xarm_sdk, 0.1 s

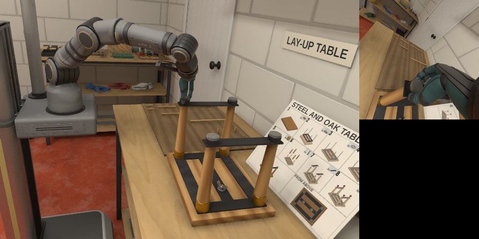R 470 -277 260, 0 0 -100, 58 82 0, 28, tips 13 18 104, 20 59 105, 5 58 104. Base. Camera 167 -1115 571, 30 87 -40, 95 -29 9
arm.set_servo_cartesian([469.6, -277.3, 259.8, 179.8, 0.0, 144.6])
arm.set_gripper_position(294)
arm.move_thumb(12.8, 18.2, 103.9)
arm.move_index(20.4, 59.0, 105.0)
arm.move_middle(5.1, 58.4, 104.2)
base.move(0.0, 0.0, 0.0)

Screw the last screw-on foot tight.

arm.set_servo_cartesian([469.1, -276.7, 260.4, 179.8, 0.0, 143.1])
arm.set_gripper_position(142)
arm.move_thumb(14.8, 36.3, 98.9)
arm.move_index(19.1, 48.4, 102.1)
arm.move_middle(5.0, 51.0, 101.2)
base.move(0.1, 0.0, 0.0)
